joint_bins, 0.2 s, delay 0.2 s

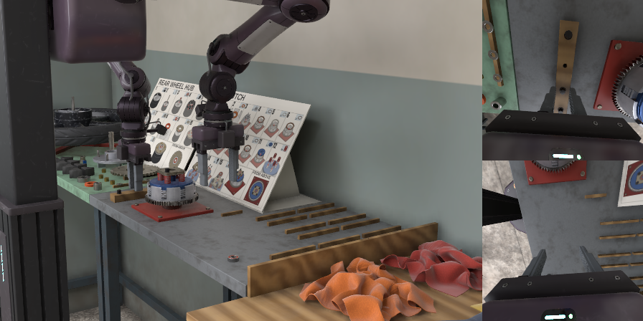R joints 82 36 -121 123 -62 -24 83, 288 -125 131, 0 0 -100, 100 0 0, 66. L joints 65 63 -123 115 -40 -31 -49, 260 265 36, 0 0 -100, 0 -100 0, 26. Torso joints 879. Base. Camera -521 -1466 508, 53 82 -21, 84 -54 0

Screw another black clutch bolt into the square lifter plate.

128 128 128 128 128 128 128 152 128 128 128 128 128 128 128 0 128 128 128 128
